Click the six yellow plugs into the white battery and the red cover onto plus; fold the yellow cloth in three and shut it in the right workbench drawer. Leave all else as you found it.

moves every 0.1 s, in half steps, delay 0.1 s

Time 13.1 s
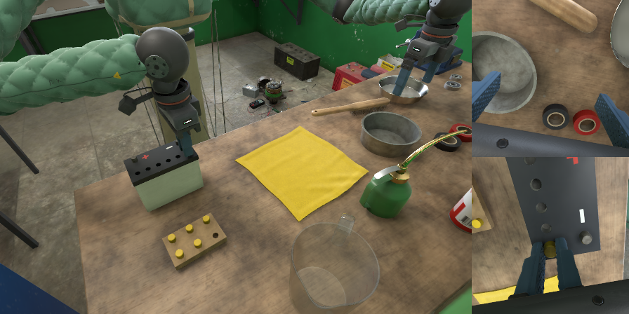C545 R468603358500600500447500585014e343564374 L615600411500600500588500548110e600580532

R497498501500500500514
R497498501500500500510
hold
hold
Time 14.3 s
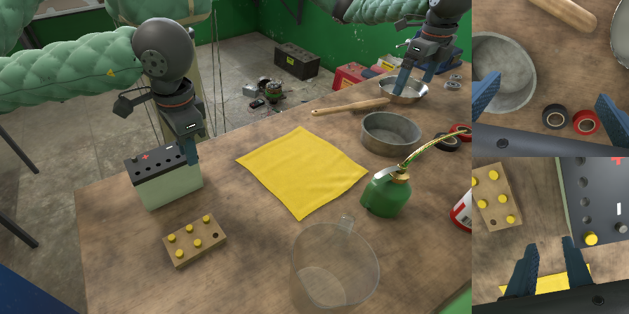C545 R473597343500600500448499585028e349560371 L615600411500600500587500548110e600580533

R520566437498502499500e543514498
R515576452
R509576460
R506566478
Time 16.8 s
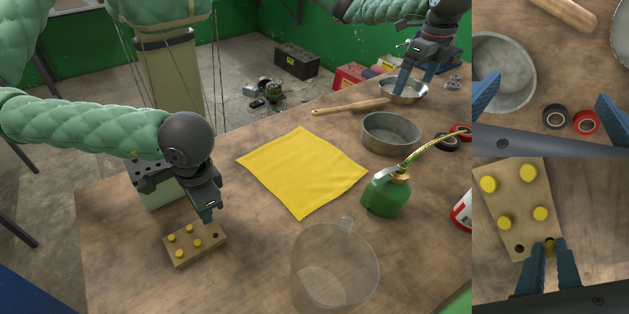C545 R478622328501600500448500586014e358568372 L615600411500600500588500548110e600580533

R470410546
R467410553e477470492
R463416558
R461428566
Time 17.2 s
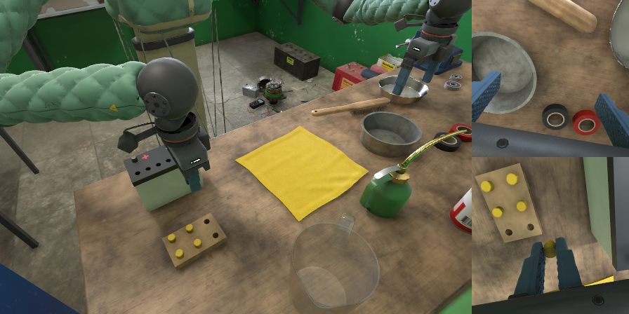C545 R473604337501600499448501586014e351562371 L615599412500600500588500548110e600580533

R457454575
R454484576
R466514555
R483530527
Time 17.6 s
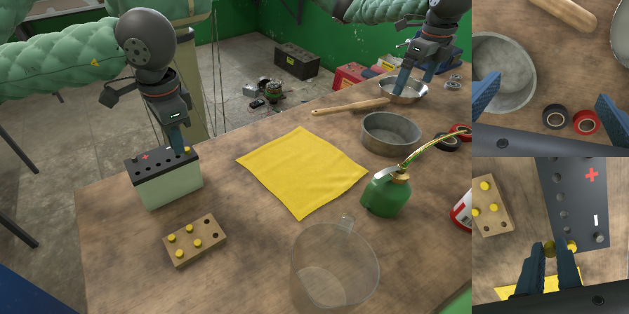C545 R465594352501600499448501586014e341559373 L615600412500600500588500548110e600580533

R493526510
hold
hold
hold
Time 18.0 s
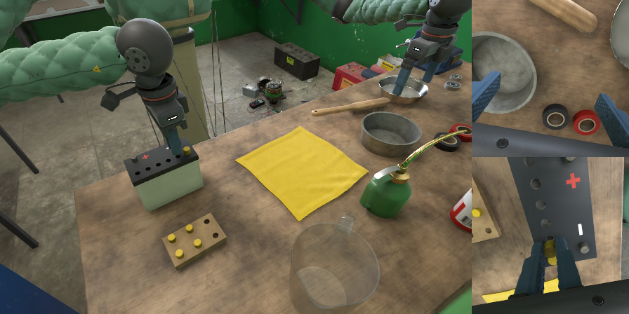C545 R463598355500600500448500586014e338561375 L615600411500600500587500548110e600580533

hold
hold
R499502502
R500506500
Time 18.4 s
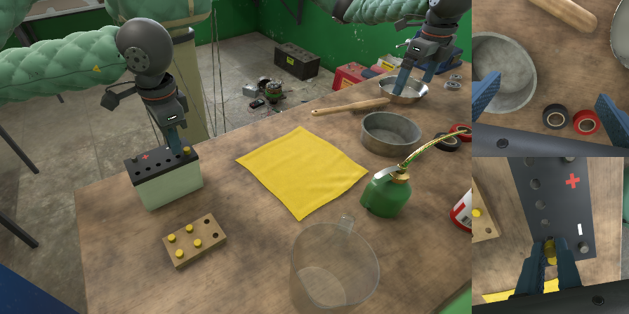C545 R462598355501600500448500586014e338561375 L614599412500600500588500548110e600580533

R498510499
R497510501
R498508504
R498508504
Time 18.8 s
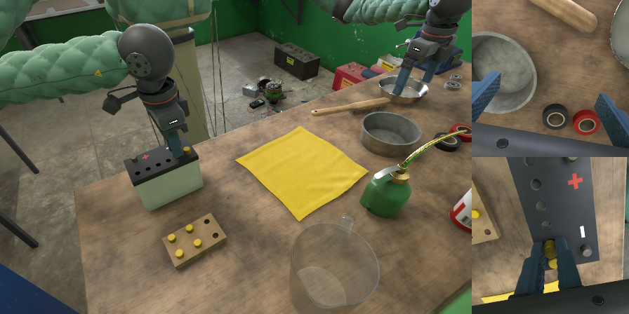C545 R463601355500600500448500586014e338562375 L615600411500600500588500548110e600580533

R497510503
R497514503
R497516503
R497518503
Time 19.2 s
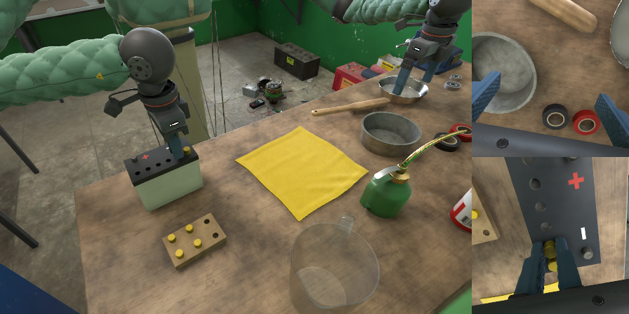C545 R463602355501600500448501586014e338562375 L615600412500600500588500548110e600580533

R497518501
hold
R497506503
R497498503
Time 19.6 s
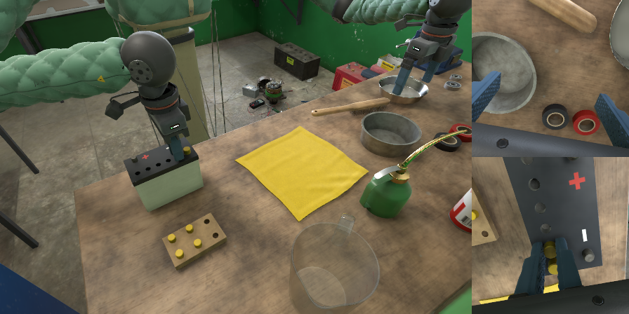C545 R463603355501600500448500586014e338563376 L615600412500600500587500548110e600580532

R497496503
hold
hold
hold
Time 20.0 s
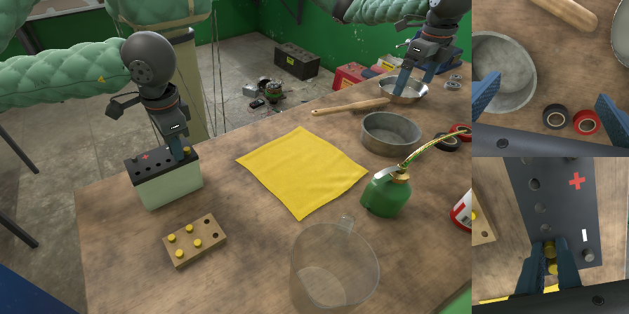C545 R463603355501600500448500586014e338563375 L615600411500600500588500548110e600580533

R497496503499500502514
R497496503499500502510
hold
hold
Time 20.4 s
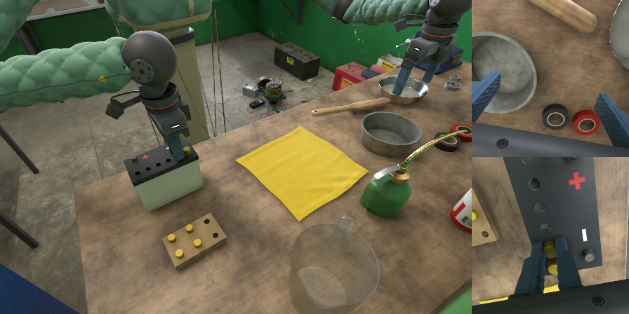C545 R463603355500600499448500586014e338562375 L615600411500600500588500548110e600580533

R497492501
R501474498
R503456488501500498504
R513466458
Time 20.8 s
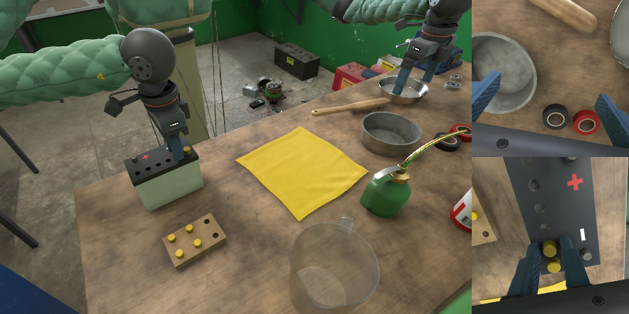C545 R463601355500600500448500586024e338562375 L614599412500600500588500548110e600580533

R522490424
R529520408
R528540405499502502500
R526550411
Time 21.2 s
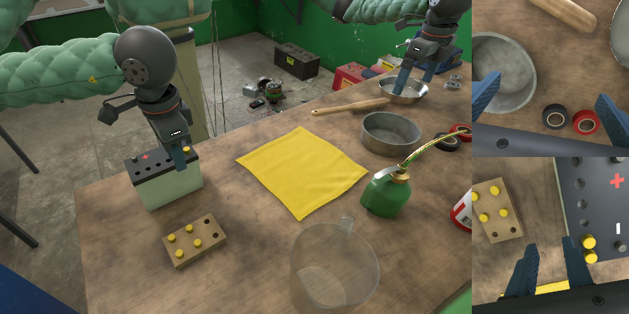C545 R467599341500600500448500586028e345560372 L615600412500600500587500548110e600580533

R525552412498500499500e560508490
R523554416e561508491
R521556420
R515552448
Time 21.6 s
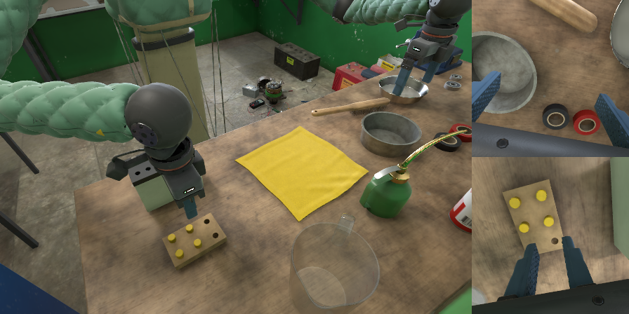C545 R473611322500600501449499586028e355562370 L615600411500600500588500548110e600580533

R506546477
R499530493
hold
hold
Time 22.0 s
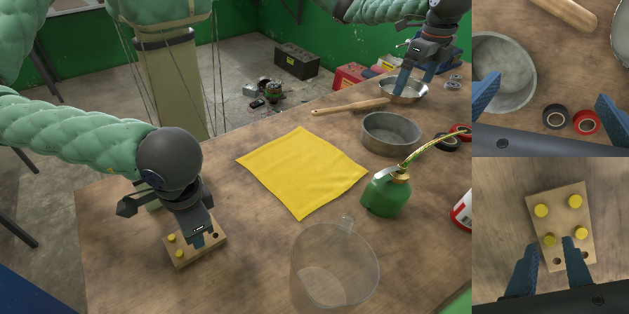C545 R475620314500600500449500586028e360564370 L615600411500600500588500548110e600580533

hold
R499510502
R500524500
R499530502
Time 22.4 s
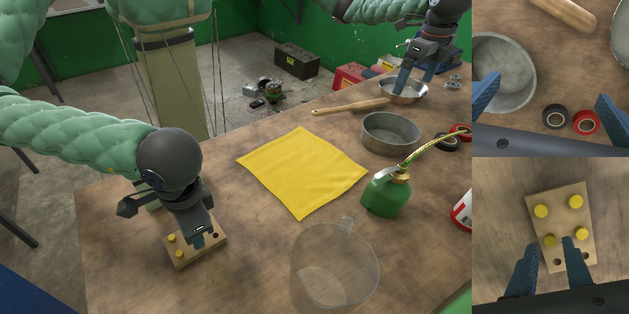C545 R475621314500600500449500586028e361565371 L615600412500600500587500548110e600580533

R497524501
R497512501
hold
hold
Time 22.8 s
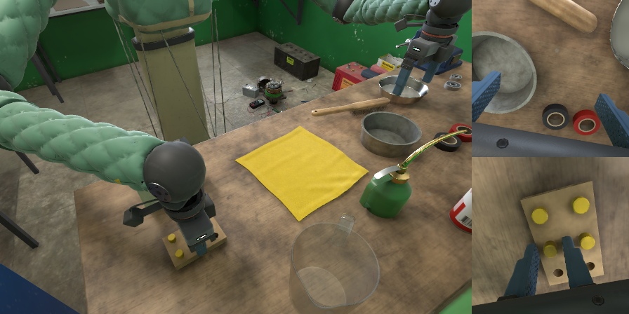C545 R475627314500600500449500586028e361567372 L615600411500600500588500548110e600580533

R497498501500500500472
R497498501
hold
hold
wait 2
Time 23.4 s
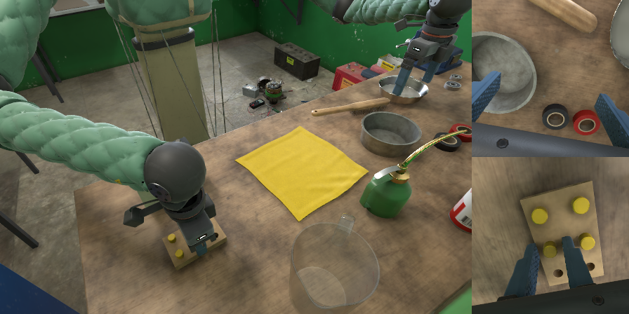C545 R475627314500600500449500586028e361567372 L615600411500600500588500548110e600580533

hold
hold
hold
hold
R497486501
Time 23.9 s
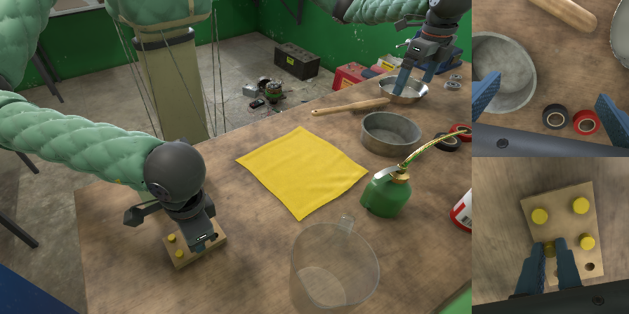C545 R475627314500600500449500586014e361567372 L615600412500600500588500548110e600580533

R497466503
R492444514
R482426534
R476418548
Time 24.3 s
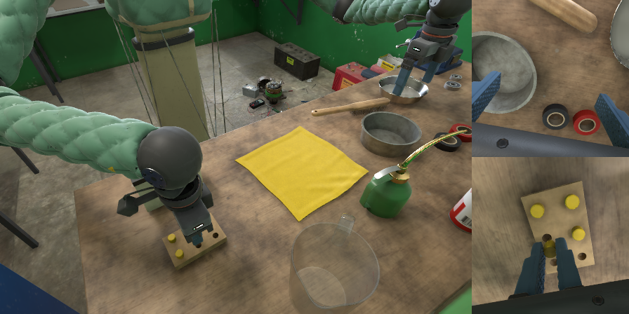C545 R474619316500600500449500586014e360565371 L615600411500600500588500548110e600580533

R472418557e469476495
R469424563
R467428566
R465436572
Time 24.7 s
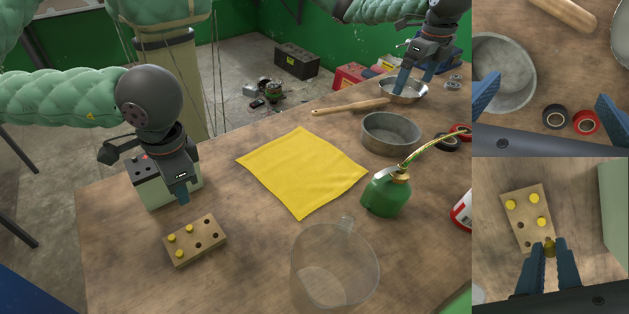C545 R469602328500600499449501586014e350560370 L615600412500600500588500548110e600580533

R461448579
R459466585
R458488586
R466510570
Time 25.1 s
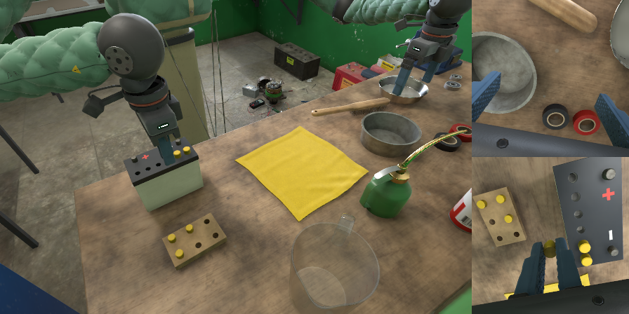C545 R461593345500600499449501586014e340557372 L615600412500600500588500548110e600580533

R481530537
R492532516
R497518505
hold
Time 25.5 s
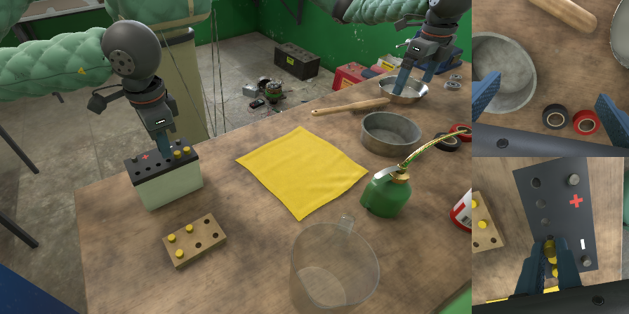C545 R458598352500600500449500586014e334560375 L615600411500600500587500548110e600580533

hold
R497496503
hold
hold
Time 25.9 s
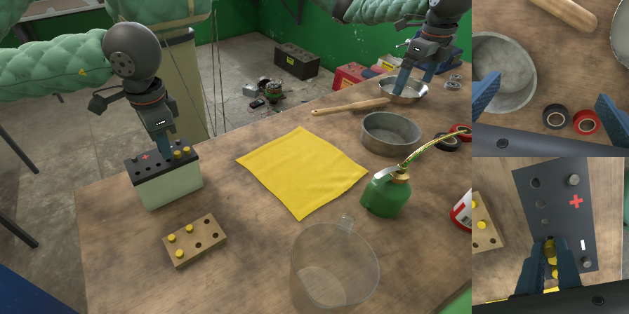C545 R458599352500600500449500586014e334560376 L614600411500600500588500548110e600580533

R497502501
R500506500
R499508502
R499508502
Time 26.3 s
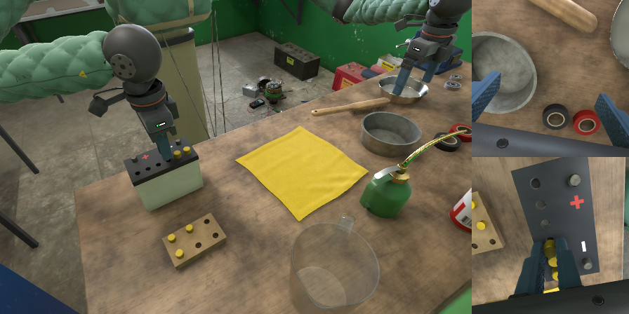C545 R458600352500600500449500586014e334560376 L615600411500600500588500548110e600580533

R497508501
R497508501
R497510503
R497512503
